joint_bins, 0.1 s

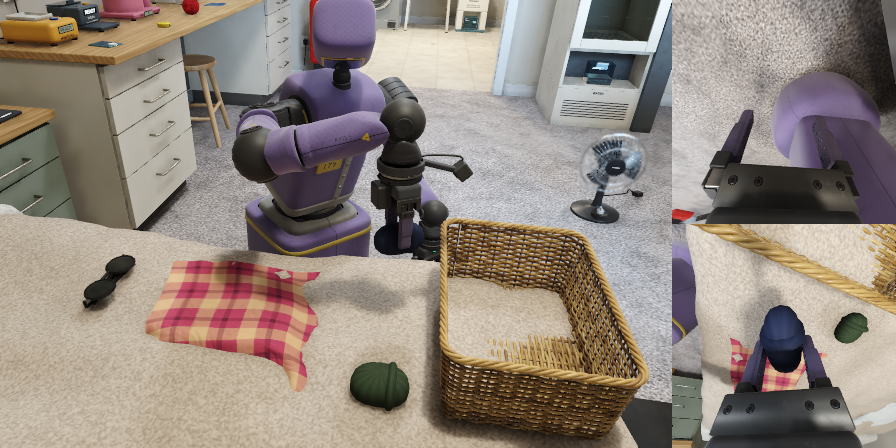R joints 123 36 -80 86 96 -105 -21, 476 -129 730, 6 0 -100, 96 -29 5, 39. L joints -4 28 -11 121 20 -89 23, 251 195 383, -1 0 -100, 0 -100 0, 68. Torso joints 19. Camera 978 -605 1148, -70 50 -51, 57 82 2

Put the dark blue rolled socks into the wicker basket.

133 122 125 123 129 129 115 114 128 128 128 126 128 129 128 255 129
